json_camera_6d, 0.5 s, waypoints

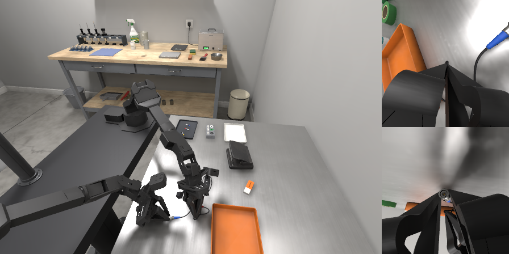R -79 303 598, 70 64 31, -6 -37 93, 13. L 17 292 590, 18 98 0, -49 9 87, 1. Camera 1478, -1 -78 -63
{"right": {"position": [-0.079, 0.303, 0.598], "rotation": [-0.709, 0.671, 0.219, -0.064, -0.370, 0.927], "gripper": 0.013}, "left": {"position": [0.017, 0.292, 0.590], "rotation": [-0.855, 0.151, -0.496, -0.488, 0.088, 0.868], "gripper": 0.001}}

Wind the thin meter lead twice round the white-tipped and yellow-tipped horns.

{"right": {"position": [-0.080, 0.303, 0.598], "rotation": [-0.710, 0.670, 0.218, -0.067, -0.373, 0.925], "gripper": 0.003}, "left": {"position": [0.017, 0.292, 0.590], "rotation": [-0.851, 0.152, -0.502, -0.494, 0.089, 0.865], "gripper": 0.000}}
